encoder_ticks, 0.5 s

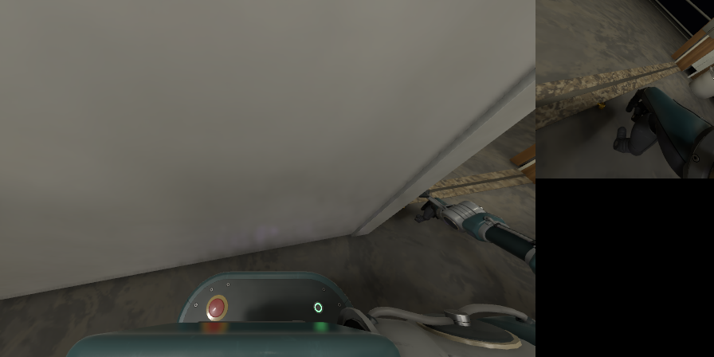R joints 15 80 -52 74 45 -24 75, 433 -615 53, 7 6 -100, 70 -72 0, 19, tips 17 23 106, 17 71 108, 6 44 74, -10 40 66, -22 39 60. Torso joints 14. Base. Head 0 54. Camera 124 -3 726, 59 0 -81, 0 -100 0
2218,2960,1453,2892,2560,1770,2898,19,17,23,106,17,71,108,6,44,74,-10,40,66,-22,39,60,14,0,0,2048,2047,2661

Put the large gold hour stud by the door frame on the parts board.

2240,2934,1457,2871,2566,1753,2869,19,17,23,106,17,71,108,6,44,74,-10,40,66,-22,39,59,14,0,0,2048,2048,2662
